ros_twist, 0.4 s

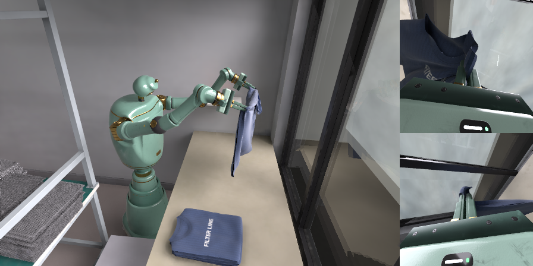R 744 -187 1458, 84 39 -36, -16 -46 -87, 3. L 710 378 1385, 90 8 -42, 41 9 91, 5. Base. Camera 896 -1243 1877, -29 83 -47, 94 33 1

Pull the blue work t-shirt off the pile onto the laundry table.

right_twist: {linear: {x: 0.000, y: 0.000, z: 0.000}, angular: {x: 0.00, y: 0.00, z: 0.00}}
right_gripper: {position: 0.002}
left_twist: {linear: {x: 0.000, y: 0.000, z: 0.000}, angular: {x: 0.00, y: 0.00, z: 0.00}}
left_gripper: {position: 0.005}
cmd_vel: {linear: {x: 0.000, y: 0.000}, angular: {z: 0.000}}
